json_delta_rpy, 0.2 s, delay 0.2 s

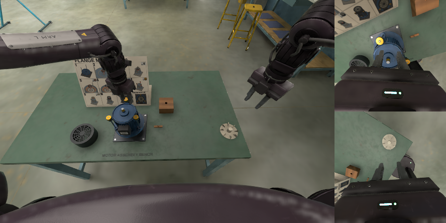R 439 -348 1080, 0 0 -100, -85 -52 0, 38. L 538 176 995, 0 0 -100, -43 -90 0, 37. Base. Camera 128 -4 1480, 57 -2 -82, -3 -100 0

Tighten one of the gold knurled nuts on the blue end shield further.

{"left": {"position": {"x": 12.3, "y": 6.7, "z": -1.3}, "rotation": {"roll": 0.0, "pitch": 0.3, "yaw": 15.7}}}
